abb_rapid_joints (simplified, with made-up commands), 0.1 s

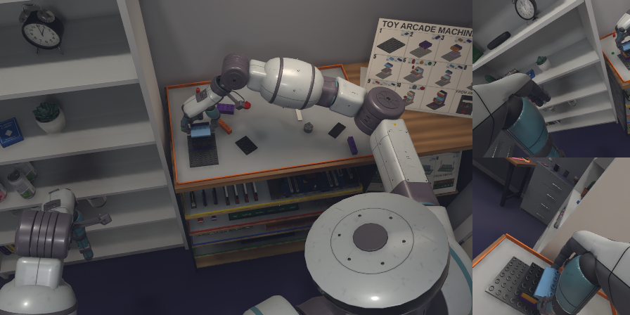R joints 124 29 -76 86 96 -65 -16, 826 45 83, 1 2 -100, 33 95 2, 36, tips 22 19 153, 21 96 154, 9 56 78. L joints 52 91 22 120 91 -90 31, 561 473 275, 0 0 -100, -100 0 0, 119, tips 21 14 152, 30 -130 154, 6 -130 154. Torso joints 270. Camera 28 340 1183, 49 -26 -83, -47 -88 0
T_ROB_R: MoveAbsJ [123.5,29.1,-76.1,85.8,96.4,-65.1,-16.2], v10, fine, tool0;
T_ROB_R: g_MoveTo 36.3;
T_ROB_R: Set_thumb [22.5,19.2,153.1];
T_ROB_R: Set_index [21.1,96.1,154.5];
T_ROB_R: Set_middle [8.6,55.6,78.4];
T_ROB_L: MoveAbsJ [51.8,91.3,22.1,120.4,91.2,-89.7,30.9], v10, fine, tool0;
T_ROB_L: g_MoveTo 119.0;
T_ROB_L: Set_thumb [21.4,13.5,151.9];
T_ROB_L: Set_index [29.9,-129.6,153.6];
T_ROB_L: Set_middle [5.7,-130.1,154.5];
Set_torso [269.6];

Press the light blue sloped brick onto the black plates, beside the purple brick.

T_ROB_R: MoveAbsJ [122.9,29.0,-76.2,85.7,96.0,-64.7,-16.4], v40, fine, tool0;
T_ROB_R: g_MoveTo 21.4;
T_ROB_R: Set_thumb [23.3,53.2,145.1];
T_ROB_R: Set_index [25.9,62.4,146.7];
T_ROB_R: Set_middle [8.6,55.6,78.3];
T_ROB_L: MoveAbsJ [51.7,91.5,22.0,120.3,91.3,-89.4,30.8], v10, fine, tool0;
